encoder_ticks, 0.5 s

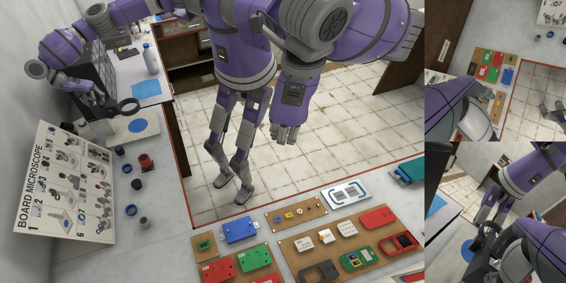R joints 93 40 -92 40 117 -109 -148, 467 -338 959, -2 10 -99, -84 54 7, 32, tips 14 23 124, 23 70 125, 5 70 125, -10 43 56. L joints -8 97 50 102 104 -115 41, 298 411 1220, -60 -23 -77, -72 -27 64, 96, tips 15 12 123, 21 -106 124, 4 -106 125, -13 -107 122. Torso joints 500. Base. Camera 660 579 1584, -43 -48 -77, -68 73 -8
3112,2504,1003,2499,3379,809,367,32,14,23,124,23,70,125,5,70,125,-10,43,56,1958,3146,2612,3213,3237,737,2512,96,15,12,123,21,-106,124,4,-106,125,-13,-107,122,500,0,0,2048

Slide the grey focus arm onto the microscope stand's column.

3106,2507,1006,2506,3380,816,375,37,15,20,124,24,73,125,5,73,125,-10,43,56,1958,3145,2612,3214,3236,736,2513,96,15,12,123,21,-106,124,4,-106,125,-13,-107,122,500,0,0,2048
